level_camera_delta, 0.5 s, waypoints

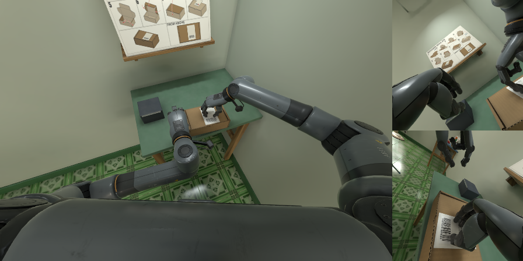R 76 561 446, -3 100 2, -99 -4 16, 26, tips 16 27 123, 26 70 125, 6 69 125, -13 40 67. L -72 471 354, -19 74 64, 22 67 -71, 19, tips 16 -29 123, 25 -65 125, 6 -65 125, -13 -40 66. Base. Head 2 58. Camera 1446, 0 85 53, 100 0 0

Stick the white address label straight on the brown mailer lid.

R511508469498500501506t502494501i500500500m500500501r500500500 L500501501500500500501t500499500i500500499m500500500r500500499 B500500500 E499500
